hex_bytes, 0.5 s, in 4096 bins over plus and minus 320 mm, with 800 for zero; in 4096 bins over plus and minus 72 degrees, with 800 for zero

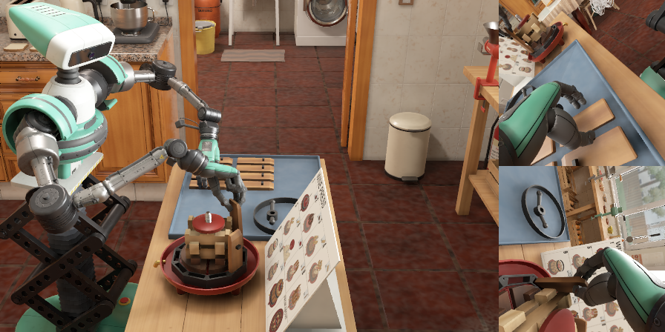R -46 842 1396, 34 86 -38, 82 -8 56, 7, tips 16 35 124, 24 57 126, 7 57 125, -10 43 56, -22 42 51. L -159 997 1818, 0 100 -1, 4 1 100, 51, tips 15 -14 125, 24 -80 125, 6 -79 125, -10 -41 66, -22 -40 59. Base. Camera 1030, 0 46 89, 100 0 0

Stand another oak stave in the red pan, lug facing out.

8277FA843800800800FFF7FC7F48018008008007FE80C8018008008008008008008007E5820800800800786800800800800800800800800800800800800800800800800800800
